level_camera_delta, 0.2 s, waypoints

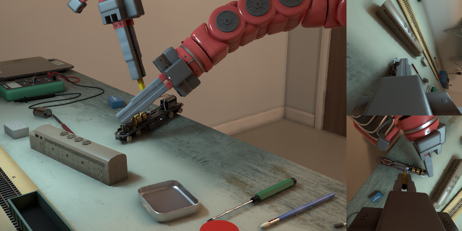R -72 186 804, 24 96 -15, -34 -6 -94, 10. L -91 240 711, -78 57 -27, -61 -78 11, 0. Camera 1140, -1 32 95, 100 3 0

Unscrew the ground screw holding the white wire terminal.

R500500500509539493491 L500502500500500499500
